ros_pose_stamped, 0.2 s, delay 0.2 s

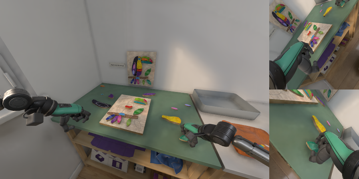R 478 -265 808, 0 0 -100, 99 13 0, 17, tips 17 24 107, 17 68 108, 6 44 67, -9 40 59, -21 40 54. L 437 270 945, -1 0 -100, -77 64 1, 17, tips 17 -25 106, 17 -69 108, 6 -43 74, -10 -40 66, -21 -39 60. Base. Camera 168 3 1287, 87 4 -48, 4 -100 -1
right_pose: {position: {x: 0.4783, y: -0.2651, z: 0.8079}, orientation: {x: 0.660, y: 0.752, z: -0.002, w: 0.001}}
right_gripper: {position: 0.0167}
right_thumb: {thumb_x: 0.0165, thumb_y: 0.0242, thumb_z: 0.1066}
right_index: {index_x: 0.0171, index_y: 0.0679, index_z: 0.1077}
right_middle: {middle_x: 0.0064, middle_y: 0.0439, middle_z: 0.0668}
right_ring: {ring_x: -0.0095, ring_y: 0.0404, ring_z: 0.0594}
right_little: {little_x: -0.0209, little_y: 0.0398, little_z: 0.0537}
left_pose: {position: {x: 0.4374, y: 0.2696, z: 0.9452}, orientation: {x: 0.424, y: -0.906, z: -0.003, w: 0.004}}
left_gripper: {position: 0.0169}
left_thumb: {thumb_x: 0.0169, thumb_y: -0.0245, thumb_z: 0.1064}
left_index: {index_x: 0.0169, index_y: -0.0694, index_z: 0.1076}
left_middle: {middle_x: 0.0063, middle_y: -0.0435, middle_z: 0.0741}
left_ring: {ring_x: -0.0099, ring_y: -0.0403, ring_z: 0.0660}
left_little: {little_x: -0.0209, little_y: -0.0387, little_z: 0.0596}
base: {forward: 0.0000, left: 0.0000, turn_left: 0.000}

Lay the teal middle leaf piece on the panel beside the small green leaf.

right_pose: {position: {x: 0.4854, y: -0.1915, z: 0.8349}, orientation: {x: 0.478, y: 0.878, z: -0.002, w: -0.002}}
right_gripper: {position: 0.0018}
right_thumb: {thumb_x: 0.0170, thumb_y: 0.0268, thumb_z: 0.1056}
right_index: {index_x: 0.0176, index_y: 0.0644, index_z: 0.1066}
right_middle: {middle_x: 0.0064, middle_y: 0.0449, middle_z: 0.0643}
right_ring: {ring_x: -0.0100, ring_y: 0.0420, ring_z: 0.0578}
right_little: {little_x: -0.0210, little_y: 0.0407, little_z: 0.0522}
left_pose: {position: {x: 0.4372, y: 0.2699, z: 0.9453}, orientation: {x: 0.424, y: -0.906, z: -0.003, w: 0.004}}
left_gripper: {position: 0.0168}
left_thumb: {thumb_x: 0.0168, thumb_y: -0.0246, thumb_z: 0.1063}
left_index: {index_x: 0.0166, index_y: -0.0700, index_z: 0.1083}
left_middle: {middle_x: 0.0063, middle_y: -0.0435, middle_z: 0.0742}
left_little: {little_x: -0.0214, little_y: -0.0390, little_z: 0.0589}
base: {forward: 0.0000, left: -0.0001, turn_left: 0.000}
